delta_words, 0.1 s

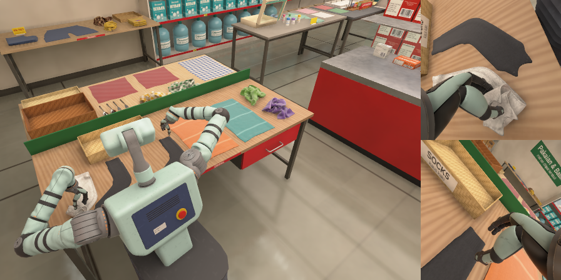R -273 967 1244, 0 100 0, -65 0 76, 50, tips 13 8 105, 17 71 105, 4 71 106. L -635 1033 737, -19 85 -49, -30 -53 -79, 29, tips 13 -18 105, 18 -60 105, 4 -60 105. Base. Camera 1814, 0 64 77, 100 0 0

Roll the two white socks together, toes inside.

R right 0 open 1t500500500i500499500m500500500 L up 5 tipaway 2 tipright 1 open 10t500507500i500493500m500494500 B500500500
